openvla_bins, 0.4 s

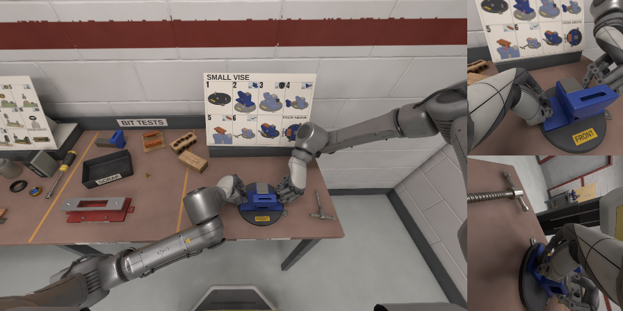R 160 141 688, -55 59 59, 6 73 -68, 10, tips 15 31 134, 19 66 134, 7 48 68, -11 47 60. L 39 143 685, 53 53 66, 2 77 -64, 7, tips 16 -35 134, 16 -69 134, 7 -48 68, -11 -47 60. Base. Camera 660, 0 -65 -76

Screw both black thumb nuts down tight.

128 128 127 129 154 158 0 128 128 128 128 129 129 128 128 128 128 128 128 128 127 128 128 152 157 0 128 128 128 128 128 129 128 128 128 128 128 128 128 128 128
